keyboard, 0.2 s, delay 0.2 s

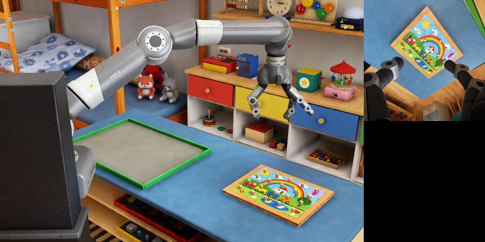R 297 567 1388, 0 100 0, 100 0 4, 79, tips 0 -53 176, 30 124 157, 0 50 178, -30 125 157. Base. Camera 845, -1 39 92, 100 2 0

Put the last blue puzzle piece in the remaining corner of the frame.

esc
